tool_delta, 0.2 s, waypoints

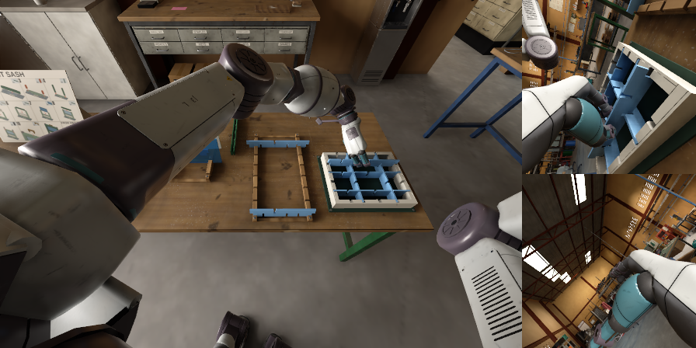R 645 -148 73, 89 -15 42, 37 -30 -88, 119, tips 21 -14 152, 30 130 154, 6 130 155. L 403 601 490, 61 79 -8, 3 8 100, 1, tips 21 -48 152, 33 -69 153, 8 -71 154. Base. Head 24 55. Camera 1427, 0 82 57, 100 0 0

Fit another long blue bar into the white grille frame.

R500500500 L504501505500500500499t500487495i499506498m500506497 B500500500
